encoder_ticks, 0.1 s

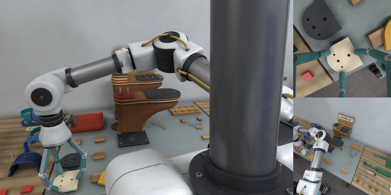R joints 118 -5 -107 82 -70 75 60, 456 211 26, 0 0 -100, -93 -37 0, 63, tips 0 -37 199, 33 19 199, -33 19 199. Torso joints 211. Base. Camera -55 122 485, 87 -32 -38, -34 -94 0
3390,1987,827,2982,1257,2897,2735,63,0,-37,199,33,19,199,-33,19,199,211,0,0,2048

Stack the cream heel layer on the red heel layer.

3396,1988,832,2983,1261,2902,2735,48,0,-27,197,20,11,196,-20,12,196,211,0,0,2048
